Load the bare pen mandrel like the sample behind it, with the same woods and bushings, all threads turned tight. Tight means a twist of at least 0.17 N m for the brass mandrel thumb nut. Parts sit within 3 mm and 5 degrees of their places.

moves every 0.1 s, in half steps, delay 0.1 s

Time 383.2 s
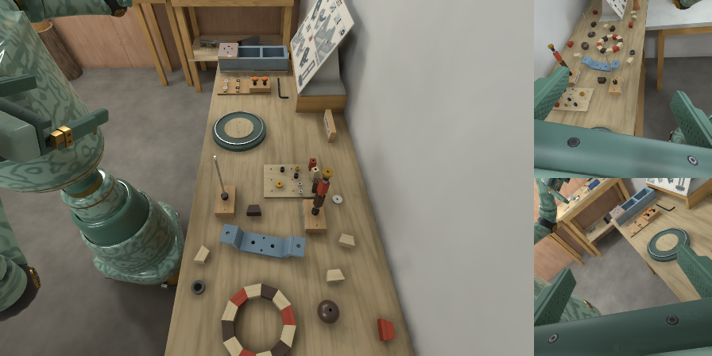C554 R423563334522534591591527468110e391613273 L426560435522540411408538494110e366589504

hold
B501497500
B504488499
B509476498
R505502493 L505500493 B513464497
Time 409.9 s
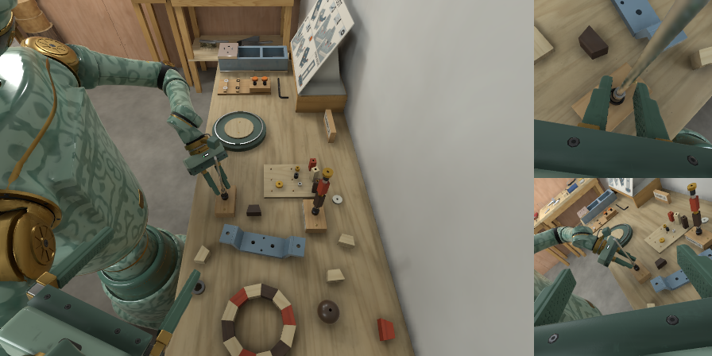C554 R464580279526534590589527465110e426629217 L470655351542574448423500437024e415623445

L497410503
L494396507
L490388514
L487388519
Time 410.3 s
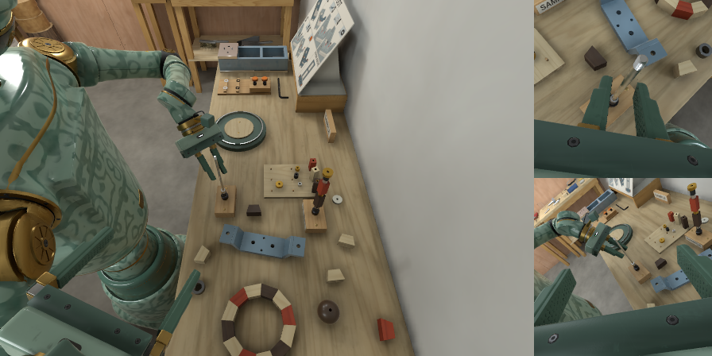C554 R464580279526534590589527465110e426629217 L469636352543574448423500437024e420614447

L487388519
L508398519502496501500
L545418518501488502500
L581446513501480502500
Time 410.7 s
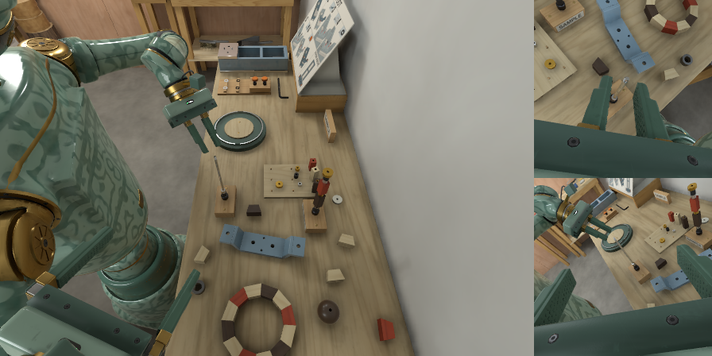C554 R464580279526534590589527465110e426629217 L469614357544574449424500435024e424600449

L605476509501476502500
L616494508502474501500
L620502507502474501500
L618508506504474501500
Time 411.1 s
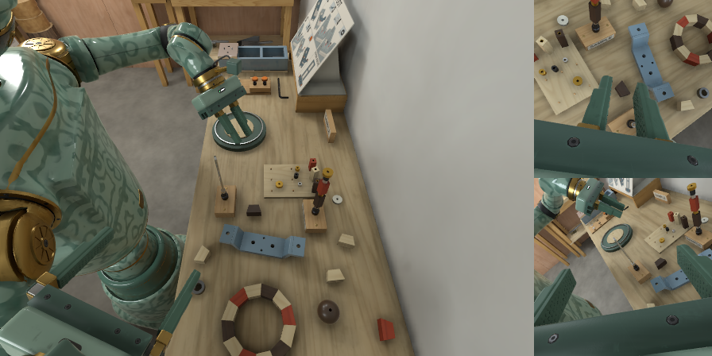C554 R464580279526534590589527464110e426629217 L490609358549576457436499423024e431593443

L618516506504472501500
L613530509502470501500
L607544510502470501500
L596564511502472501500
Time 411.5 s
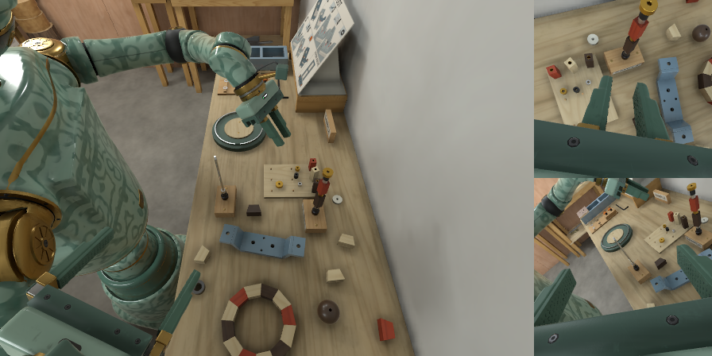C554 R464580279526534590589527464110e426629217 L514613360555578469452499412024e439591432

L584580510502474499500
L570594510502476501500
L557602511502476501500e511538449
L549608511502478501500e509536451
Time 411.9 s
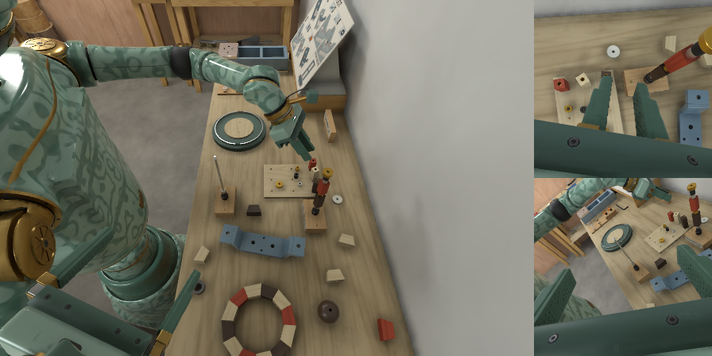C554 R464580279526534590589527464110e426629217 L531629362558579480469498405024e444597420

L545608510502480501500e507530448
L533598509502482501500e504530452
L517576505502486499500e501526465
L503550503e501518482
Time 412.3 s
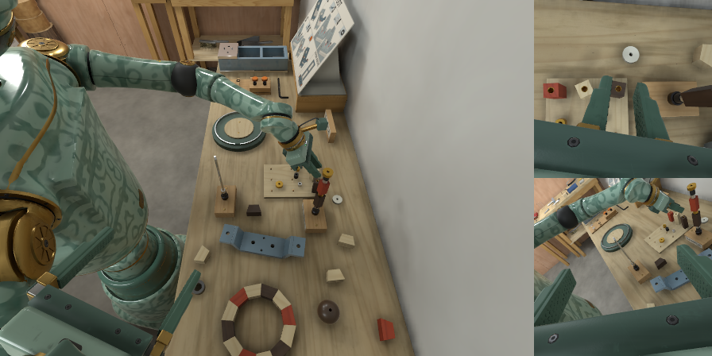C554 R464580279526534590589527464110e426629217 L539650363559580489482499402024e445603409

L499524502501496498500e499508496
hold
hold
hold
